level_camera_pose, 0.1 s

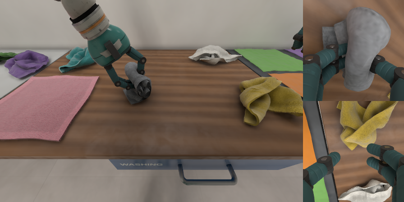R 384 86 267, -18 98 0, -98 -18 0, 40, tips 0 -29 145, 12 28 146, -12 28 147. L -51 185 274, 36 91 20, 79 -42 45, 15, tips 0 21 145, 12 -11 146, -12 -11 146. Base. Head 0 45. Camera 1036, 0 71 71, 100 0 0
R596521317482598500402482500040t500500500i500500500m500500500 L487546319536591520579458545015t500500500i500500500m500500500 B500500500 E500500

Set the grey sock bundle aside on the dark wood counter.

L488546321538589525575454548000t500492497i500507497m500507497
